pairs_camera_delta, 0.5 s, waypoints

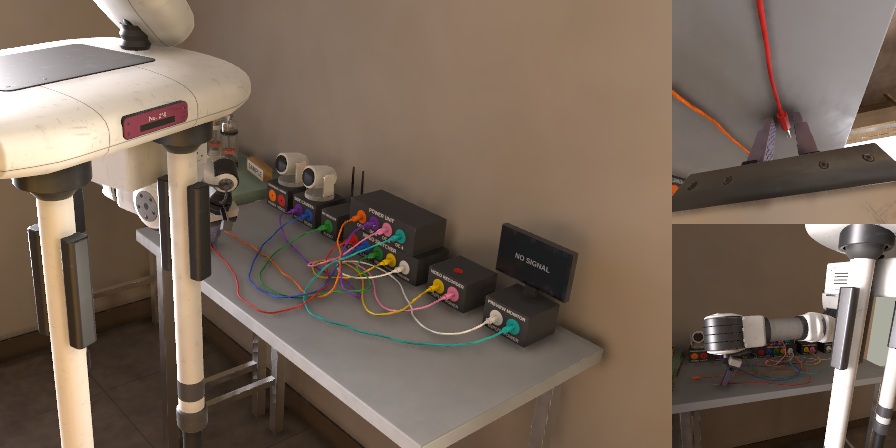R -335 44 2029, -29 73 63, -78 20 -59, 26. Base. Camera 1729, 6 -92 -40

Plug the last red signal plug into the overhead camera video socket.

position x=+0 y=+0 z=+0 rotation rx=+0.0 ry=+0.1 rz=+0.0 grip=-26 | base forward=+0 left=+0 turn_left=+0.0
